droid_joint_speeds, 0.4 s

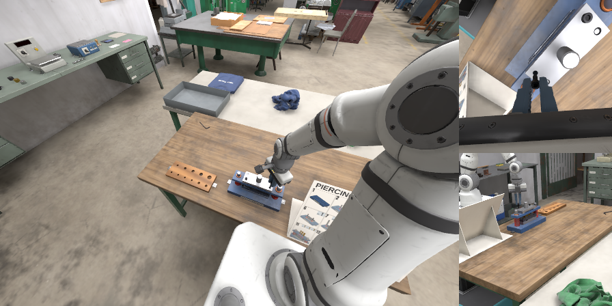R joints -27 10 140 0 30 -111, 349 146 172, -1 -1 -100, 67 74 -1, 11. Torso joints 582. Base. Camera -8 182 766, 56 26 -79, 42 -91 0

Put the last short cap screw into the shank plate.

[0.00, 0.03, 0.04, 0.00, -0.11, 0.00, 1.00, 0.000, 0.000, 0.000, 0.000]
